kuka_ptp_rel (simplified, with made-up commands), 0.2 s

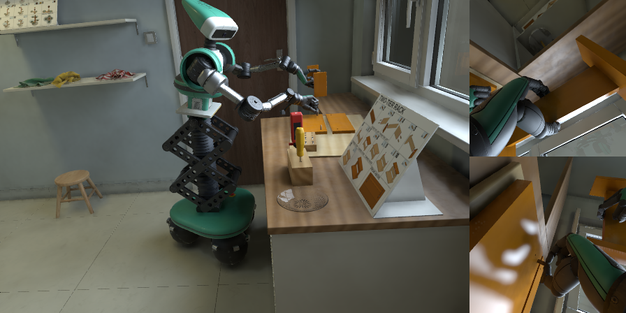R joints 59 7 -70 79 1 -42 -16, 626 128 783, 83 -15 -54, 18 98 -1, 0, tips 17 36 107, 19 54 108, 6 45 63, -10 43 57, -22 42 51. L joints 48 63 -37 114 30 -65 -128, 634 338 944, 99 15 1, -1 -2 100, 54, tips 15 -12 124, 24 -81 125, 7 -81 126, -10 -43 56, -22 -42 51. Torso joints 188. Base. Camera 501 -1820 1291, -18 92 -36, 98 16 -9

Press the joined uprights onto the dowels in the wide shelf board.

R: SET_thumb({thumb_x -0.2, thumb_y 1.1, thumb_z -0.7})
R: SET_index({index_x 0.0, index_y -1.0, index_z 0.0})
R: SET_middle({middle_x 0.0, middle_y 0.0, middle_z -1.3})
R: SET_ring({ring_x 0.1, ring_y -0.2, ring_z -1.3})
L: GRIP(39.0)
